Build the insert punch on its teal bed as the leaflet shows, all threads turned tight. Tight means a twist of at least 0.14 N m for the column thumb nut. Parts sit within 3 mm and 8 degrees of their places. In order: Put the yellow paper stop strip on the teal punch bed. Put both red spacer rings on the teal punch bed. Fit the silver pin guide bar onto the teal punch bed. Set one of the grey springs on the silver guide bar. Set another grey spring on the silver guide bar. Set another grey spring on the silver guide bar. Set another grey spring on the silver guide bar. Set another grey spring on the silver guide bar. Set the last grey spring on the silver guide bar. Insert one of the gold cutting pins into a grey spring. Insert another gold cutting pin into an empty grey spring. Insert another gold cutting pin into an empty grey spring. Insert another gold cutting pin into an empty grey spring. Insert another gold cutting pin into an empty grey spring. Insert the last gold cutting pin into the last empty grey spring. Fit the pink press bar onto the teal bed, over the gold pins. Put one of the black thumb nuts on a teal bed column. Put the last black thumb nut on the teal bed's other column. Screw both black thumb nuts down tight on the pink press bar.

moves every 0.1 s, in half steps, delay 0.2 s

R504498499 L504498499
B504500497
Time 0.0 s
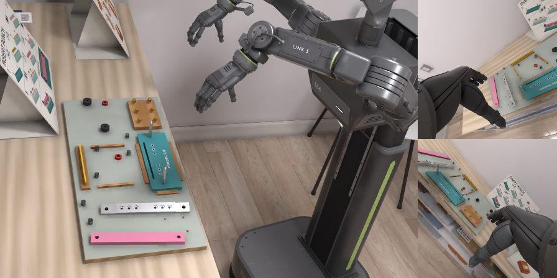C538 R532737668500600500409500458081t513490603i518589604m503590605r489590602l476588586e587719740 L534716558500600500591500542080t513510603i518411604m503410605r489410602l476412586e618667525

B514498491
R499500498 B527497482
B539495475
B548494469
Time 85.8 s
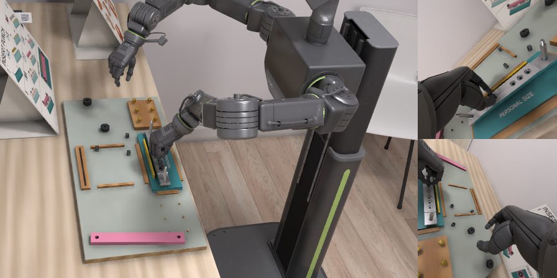C538 R471757632500600500442500419018t513518604i513561605m505537562r492534556l482533550e525714714 L503783582500600500597500525002t513471604i513450605m506463560r491466553l482467548e544701524

L502506499
hold
hold
hold
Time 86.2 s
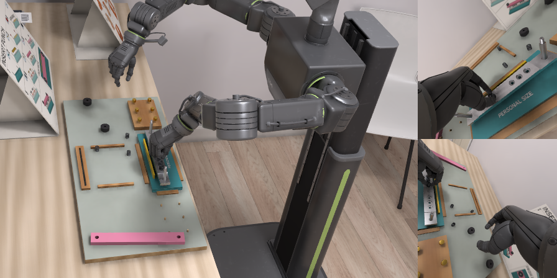C538 R471757632500600500442500419018t513518604i513561605m505537562r492534556l482533550e525714714 L503785582500600500597500525002t513471604i513450605m506463560r491466553l482467548e544702525

hold
Rt500504500i500496500 Lt500499500i500501500
Lt500501500i500501500
Li500499500
Lt500502500i500498500
Rt501507499i501493499m500500498r500500498l501500499 Lt500502500i500497500
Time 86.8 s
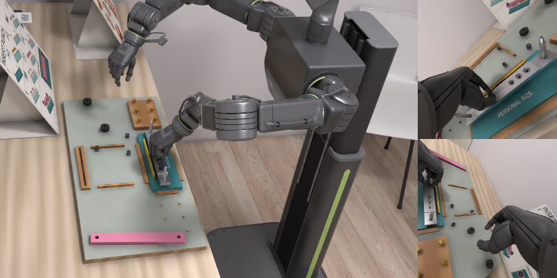C538 R471757632500600500442500419014t513521604i513558605m505537562r492534556l482533550e525714714 L503785582500600500597500525003t512472604i513450606m506463560r491466553l482467548e544702525

Rt500499500i500499500m500499500r500500499l501500500 Lt500503500i499496500
Rt501506499i501494499m500500499l501500499 Lt500508500i499491500m500500501r500500501l500500501
Rt499497501i499503501m500500501r500500501l500500501 Lm500500502r500500502
Li500494500
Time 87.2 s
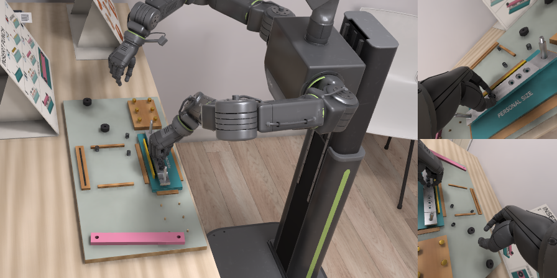C538 R471757632500600500442500419008t513525604i513554605m505537561r492534555l482533550e525714714 L503785582500600500597500525005t512474604i513448606m506463560r491466553l482467548e544702525

Lt500503500l501500501
Ri500501500 Lm500500501r500500501l501500501
hold
R506506487500504500500 Ll500500501
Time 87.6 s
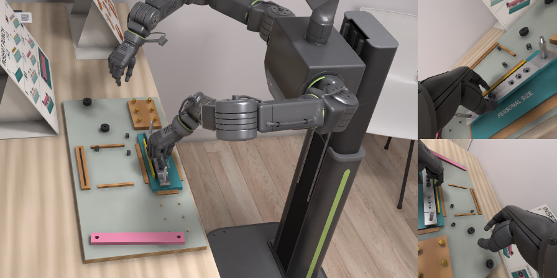C538 R471757632500600500442500419011t513523604i513556605m505536562r492534556l482533550e525714714 L503785582500600500597500525017t512481604i513440606m506463561r491466554l482467549e544702525

R511520469500510500500
R516540442500518500500 L503490497
R521556419500526500500 L503476497
R524568401501530502500 L503450495500506500500
R528574394501534502500e447532417 L502422493500516500500e528444476
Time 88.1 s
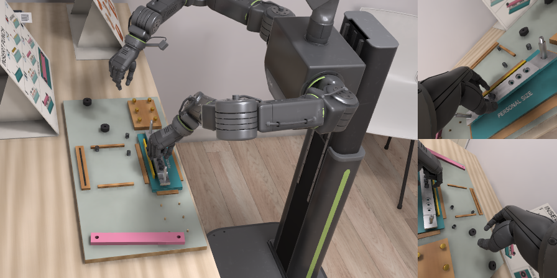C538 R472760628500600500438500421011t512522605i513556605m505536562r492534556l482533551e523714712 L503785582500600500597500525018t512482604i513440606m506463562r491466555l482467550e544702525

R529576391501534502500e449538405 L501400483500528500500e546426461
R529576391499536503500e452544396 L497388467500538500500
R528572394499534503500e460550393 L496392444500544500500
R527570398498534501500e468552391 L492406420500546500500
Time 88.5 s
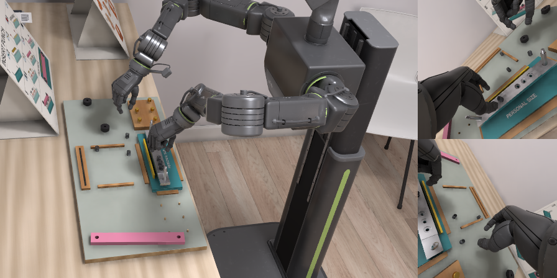C538 R476772613500600501426501433011t512522605i513556605m505536562r492534556l482533551e515719700 L503775581500600500598501519018t512482604i513440606m506463562r491466555l482467550e547695521

R521560419498526501500 L486428397500546500500
R516546446498518501500 L483452379502546499500
R510530473 L481472369502546499500e599536412
R505516490 L483486367500546500500
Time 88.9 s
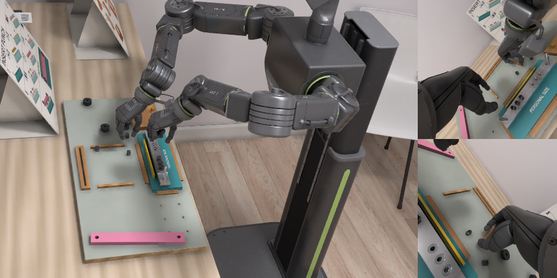C538 R480783597500600500415501447011t512522605i513556605m505536562r492534556l482533551e510727684 L502760570500600500600500495018t512482604i513440606m506463562r491466555l482467550e562686509

L482494371499544503500
L483500381499540503500
L486504401499530503500
L490508427499520503500
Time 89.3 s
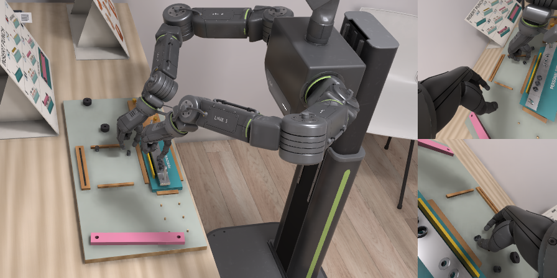C538 R481787593500600500413500451011t512522605i513556605m505536562r492534556l482533551e509730680 L499756550501600501595500470018t512482604i513440606m506463562r491466555l482467550e577691496

L495508455
hold
hold
hold
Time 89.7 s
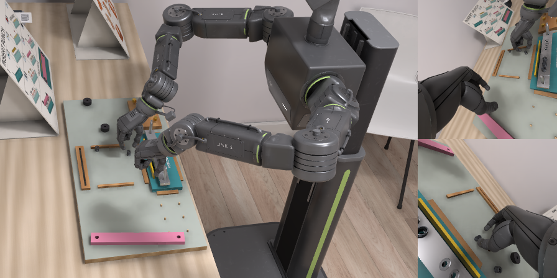C538 R481787593500600500413500451011t512522605i513556605m505536562r492534556l482533551e509730680 L497757536500600501591501458018t512482604i513440606m506463562r491466555l482467550e583696492

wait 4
R501500504 L501498504
hold
L501498504
R501498504
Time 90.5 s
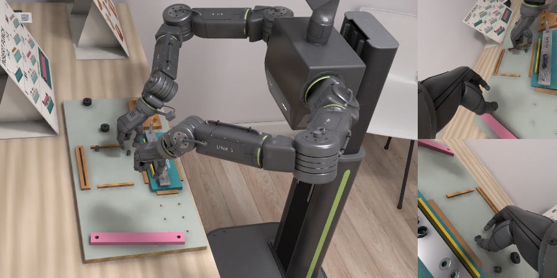C538 R481787593500600500413500451011t512522605i513556605m505536562r492534556l482533551e509730680 L497758535499600500590501457018t512482604i513440606m506463562r491466555l482467550e583697492

R501498502
R501498502
hold
R501500502
R501512502
R501522504
R501528504
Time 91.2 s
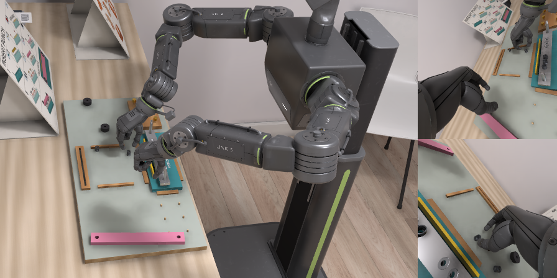C538 R481787594500600500413500451011t512522605i513556605m505536562r492534556l482533551e509730680 L497758535499600500590501457018t512482604i513440606m506463562r491466555l482467550e583696492

R501526502
R503518501
R503512501
hold
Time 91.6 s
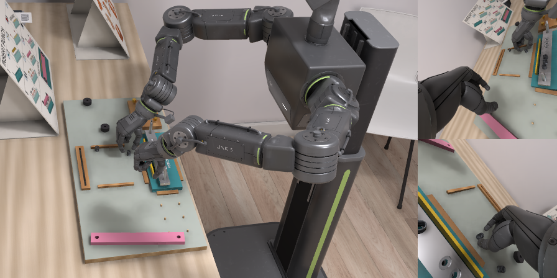C538 R480791594500600500413500451011t512522605i513556605m505536562r492534556l482533551e510732680 L497758535499600500590501457018t512482604i513440606m506463562r491466555l482467550e583696492

hold
hold
hold
Rt500506500i500495500
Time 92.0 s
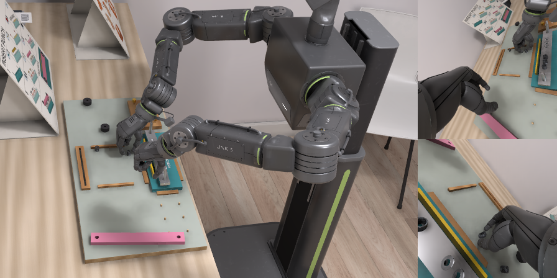C538 R481793594500600500413500451011t512522605i513556605m505536562r492534556l482533551e510733680 L497758535499600500590501457018t512482604i513440606m506463562r491466555l482467550e583696492

hold
Rt500506500i500495500
Rt500502500i500498500l500500499
Rt500503499i500497499m500500499r500500499
Rt500503499i500496499m500500498r500500498l500500498
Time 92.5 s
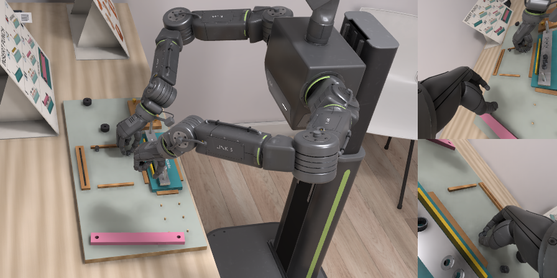C538 R481793594500600500413500451004t512528605i513551605m505536562r492534556l482533551e510733680 L497758535499600500590501457018t512482604i513440606m506463562r491466555l482467550e583696492

hold
Rm500500498r500500498l501501498
R503486501
R503466501500502500500i500498499
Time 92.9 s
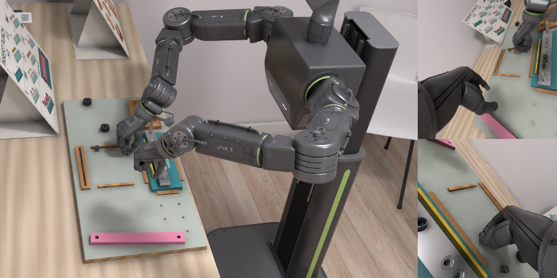C538 R481793594500600500413500451002t512529604i513550605m505537560r492534554l482533549e510733680 L497758535499600500590501457018t512482604i513440606m506463562r491466555l482467550e583696492

R508432504500510500500e492464503
R516396509500518500500e489442506
R539386523500524500500e490420508
R572402539500528500500e494406519
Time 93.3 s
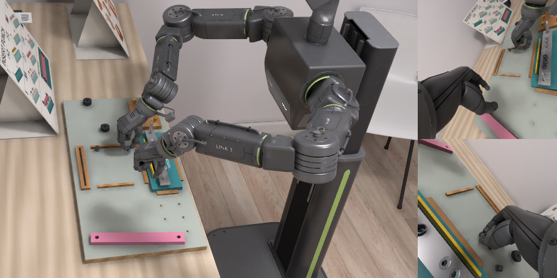C538 R481787594500600500412500453002t512529604i513550605m505537560r492534553l482534548e510731680 L497758535499600500590501457018t512482604i513440606m506463562r491466555l482467550e583696492

R591454550502528499500e496412514
R589518550502528499500e497438499
R566556539502524499500e495462485
R540564525e494480477 L501498502
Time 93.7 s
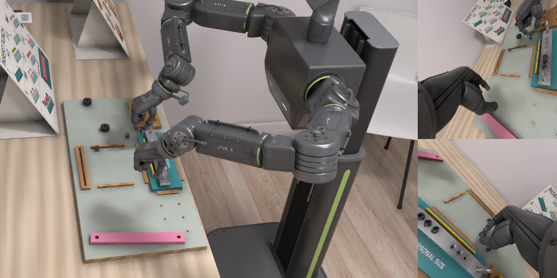C538 R491773599499600500406499466002t512529604i513550605m505537560r492534553l482534548e508718683 L497758535499600500590501457018t512482604i513440606m506463562r491466555l482467550e583696492

R519548513e496492480
hold
R504510505500502500500
hold
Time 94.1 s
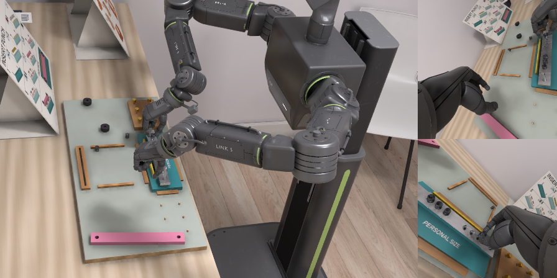C538 R497782603499600500403500474002t512529604i513550605m505537560r492534553l482534548e508713681 L496758535499600500590501457018t512482604i513440606m506463562r491466555l482467550e583696492

hold
hold
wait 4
Rt501503499i500498500
hold
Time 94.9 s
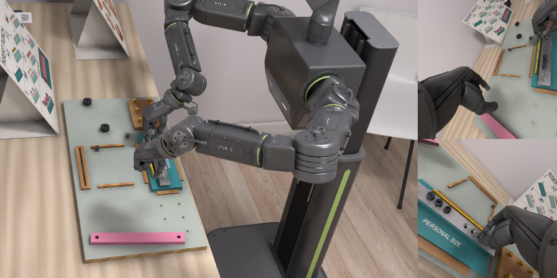C538 R497783604499600500403500475002t512529604i513550605m505537560r492534553l482534548e508713680 L497758535499600500590501457018t512482604i513440606m506463562r491466555l482467550e583696492

R503500501
R503502503e498488494 Le496502501
R503504503e499484490
R503508503e498482488
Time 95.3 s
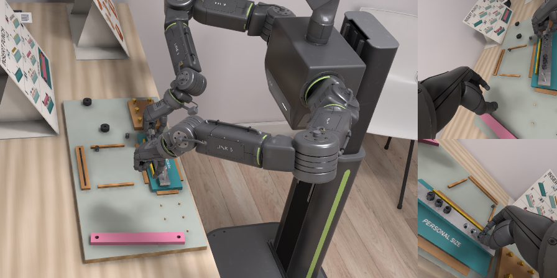C538 R497783604499600500403500475002t513529604i513550605m505537559r492534553l482534548e508713680 L497758535499600500590501457018t512482604i513440606m506463562r491466555l482467550e583696492

R501508502
R501508502
R501506502
R503506501
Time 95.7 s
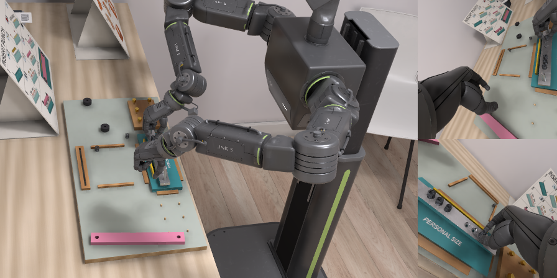C538 R497784604499600500403499475002t513529604i513550605m505537559r492534553l482534548e507711679 L497758535499600500590501457018t512482604i513440606m506463562r491466555l482467550e583697492

hold
hold
hold
R503492501e500490500
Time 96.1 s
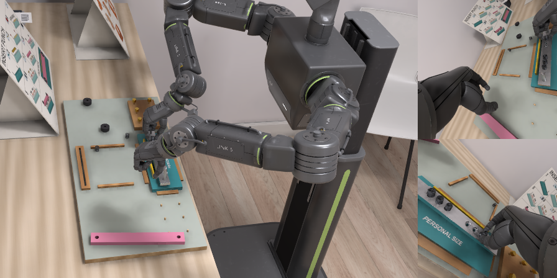C538 R497785604499600500403500475002t513529604i513550605m505537559r492534553l482534548e507711678 L497758535499600500590501457018t512482604i513440606m506463562r491466555l482467550e583697492

R503486501e501480496 Le495496504
Re500478494
hold
R501496502
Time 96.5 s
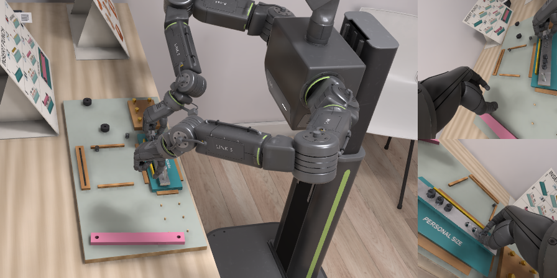C538 R498784604499600500403499475002t513529604i513550605m505537559r492534553l482534548e507710678 L497758535499600500590501457018t512482604i513440606m506463562r491466555l482467550e583697492

hold
hold
hold
hold
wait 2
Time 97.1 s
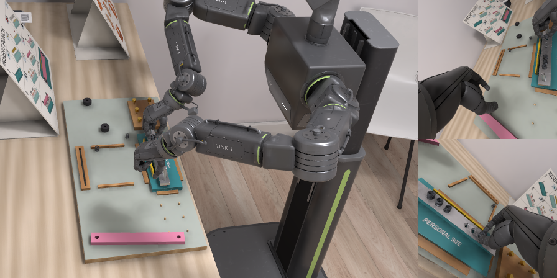C538 R497784604499600500403500475002t513529604i513550605m505537559r492534553l482534548e507708678 L497758535499600500590501457018t512482604i513440606m506463562r491466555l482467550e583696492

hold
R504500501512500504500t500501500i501497499e496482470
R506500498522500509500e495468441
R505498496527500510500e495460430
R503498497522500509500e499466439
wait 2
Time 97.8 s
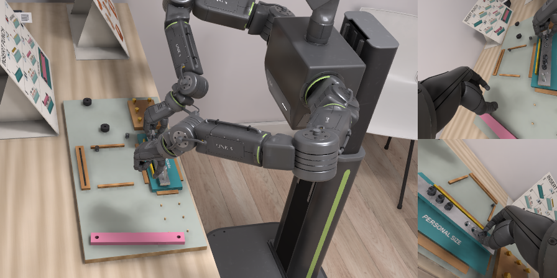C538 R498784604496600508403499475002t513528604i514549605m505537559r492534553l482534548e507704671 L497758535499600500590501457018t512482604i513440606m506463562r491466555l482467550e583696492

hold
hold
hold
hold
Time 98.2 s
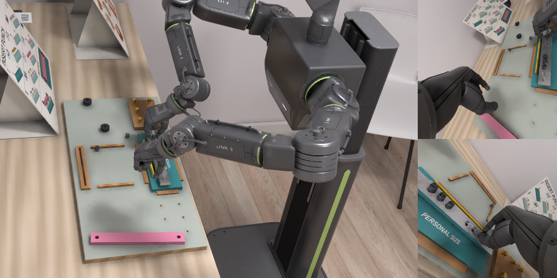C538 R498784604494599514403497475002t513528604i514549605m505537559r492534553l482534548e507702667 L497758535499600500590501457018t512482604i513440606m506463562r491466555l482467550e583696492

Rt501503499
hold
hold
hold
hold
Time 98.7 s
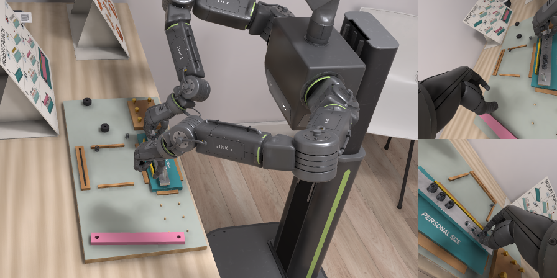C538 R498784604494599514403497475002t513529604i514550605m505537559r492534553l482534548e507702667 L497758535499600500590501457018t512482604i513440606m506463562r491466555l482467550e583696492

R501500502503500501500e501492489
R501502502e501486485
R501504502e503482478
R501506502e502484482
R501508502
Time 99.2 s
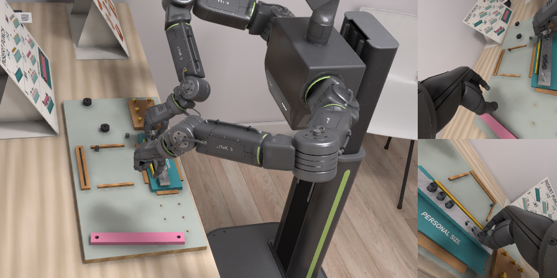C538 R498784604493599515403497475002t513529604i514550605m505537559r492534553l482534548e507701666 L497758535499600500590501457018t512482604i513440606m506463562r491466555l482467550e583696492

R501508502
hold
hold
hold
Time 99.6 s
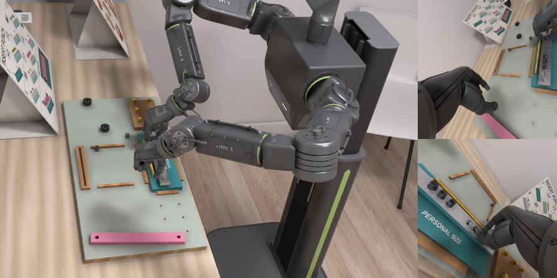C538 R498785604493599515403497474002t513529604i514550605m505537559r492534553l482534548e507699664 L497758535499600500590501457018t512482604i513440606m506463562r491466555l482467550e583696492

Rt500501500i500499500
Rt500499500i500499500
Ri500501500
Rt500498500i500502500
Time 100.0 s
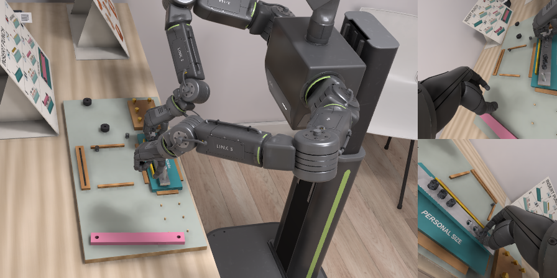C538 R498785604493599515403497475002t513529604i514550605m505537559r492534553l482534548e507699663 L497758535499600500590501457018t512482604i513440606m506463562r491466555l482467550e583696492

Rt500497500i500503500
Rt500496500i500503500
Rt500494501i499504500
Ri500503500
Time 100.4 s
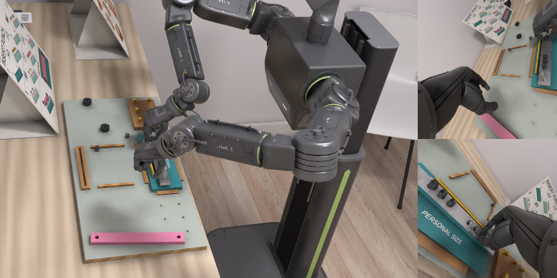C538 R497785604493599515403497475003t513528604i514551605m505537559r492534553l482534548e507699663 L497758535499600500590501457018t512482604i513440606m506463562r491466555l482467550e583696492

Rt500498500i499502500m500500501r500500501l500500501
Rm500500502r500500502
R503490503i499501500
R503474501m500500502l500500501e506476498
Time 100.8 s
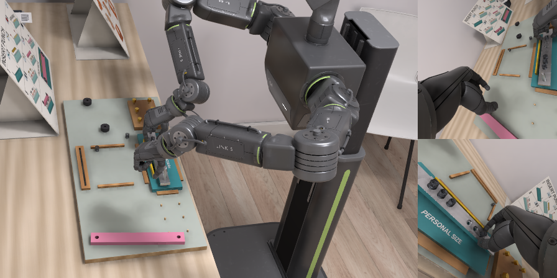C538 R497786604493599515403497475010t513523604i513555605m505537560r492534553l482534548e507699663 L497758535499600500590501457018t512482604i513440606m506463562r491466555l482467550e583696492

R499444504499498498500t500499500r500500501e513450513
R490412508495490497500e520430542
R469400521492484494500l500499501e527430580
R439406537487480494500e531452610
